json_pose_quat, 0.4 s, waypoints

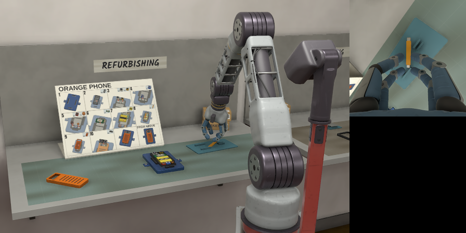R 520 -573 57, 12 -34 -93, -94 27 -22, 13, tips 18 -14 147, 18 14 146, -18 14 146, -18 -14 147. Base. Camera 437 1169 661, 14 -95 -29, -99 -14 1
{"arm": {"position": [0.520, -0.573, 0.057], "rotation": [0.054, 0.579, -0.794, 0.178], "gripper": 0.013, "thumb": [0.018, -0.014, 0.147], "index": [0.018, 0.014, 0.146], "middle": [-0.018, 0.014, 0.146], "ring": [-0.018, -0.014, 0.147]}, "base": [0.000, 0.000, 0.000]}

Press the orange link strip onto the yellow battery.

{"arm": {"position": [0.525, -0.582, 0.044], "rotation": [0.018, 0.588, -0.807, 0.063], "index": [0.018, 0.015, 0.146], "ring": [-0.018, -0.014, 0.146]}}
